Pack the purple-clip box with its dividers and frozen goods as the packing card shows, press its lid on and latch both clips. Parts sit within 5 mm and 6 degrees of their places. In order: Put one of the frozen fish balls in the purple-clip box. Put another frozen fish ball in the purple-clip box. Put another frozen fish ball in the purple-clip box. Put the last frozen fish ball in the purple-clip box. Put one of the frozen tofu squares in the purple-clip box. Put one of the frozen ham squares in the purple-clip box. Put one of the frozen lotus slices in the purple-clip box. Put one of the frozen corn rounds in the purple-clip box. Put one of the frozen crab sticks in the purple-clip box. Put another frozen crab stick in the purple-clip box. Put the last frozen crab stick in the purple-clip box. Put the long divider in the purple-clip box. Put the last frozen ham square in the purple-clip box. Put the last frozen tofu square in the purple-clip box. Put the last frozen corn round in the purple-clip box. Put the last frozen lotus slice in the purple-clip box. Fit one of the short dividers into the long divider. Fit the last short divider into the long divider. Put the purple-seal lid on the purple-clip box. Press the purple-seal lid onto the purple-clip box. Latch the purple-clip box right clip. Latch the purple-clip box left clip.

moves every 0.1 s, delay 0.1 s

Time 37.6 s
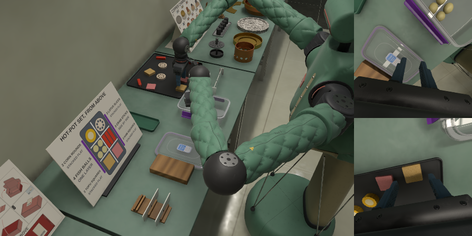C541 R506744600500600500462501407068e595641678 L522725504500600500599500516031e536663380

L494497481500482500500
R501499501500500500500 L493497480500482500500
L493497480500482500500
L493497480500482500500e510501490
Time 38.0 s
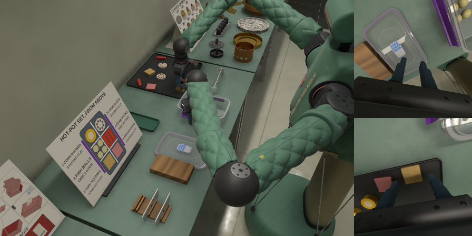C541 R506745600500600500462500408068e594642678 L519724495500600501590500543031e542664372

L493497480499482500500e510499489
R501498501 L494496481499482500500
L494496481500482500500
L493496480500483500500
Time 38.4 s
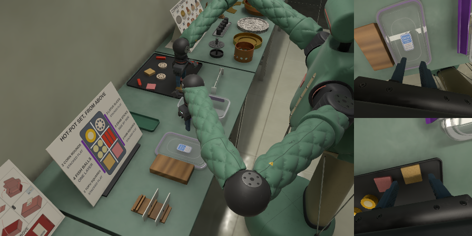C541 R506745600500600500462500408068e594642678 L515723486500600500575500566031e548664365

L493497479500482500500
L494497480499482500500
L494497481499482500500
L494497482500483501500
